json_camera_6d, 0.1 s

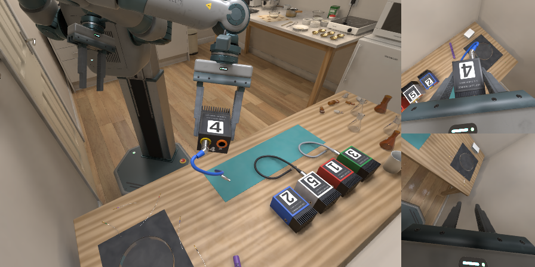R -343 -150 670, -4 100 4, -58 0 -81, 42. L 33 -2 525, -12 97 23, -99 -12 -1, 75. Camera 672, -4 -74 -67
{"right": {"position": [-0.343, -0.150, 0.670], "rotation": [0.813, 0.057, -0.580, -0.581, 0.004, -0.814], "gripper": 0.042}, "left": {"position": [0.033, -0.002, 0.525], "rotation": [-0.015, 0.229, -0.973, -0.993, -0.119, -0.012], "gripper": 0.075}}

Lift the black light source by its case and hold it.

{"right": {"position": [-0.331, -0.150, 0.657], "rotation": [0.907, -0.058, -0.418, -0.421, -0.048, -0.906], "gripper": 0.042}, "left": {"position": [-0.021, -0.025, 0.544], "rotation": [-0.190, 0.214, -0.958, -0.946, -0.302, 0.120], "gripper": 0.065}}
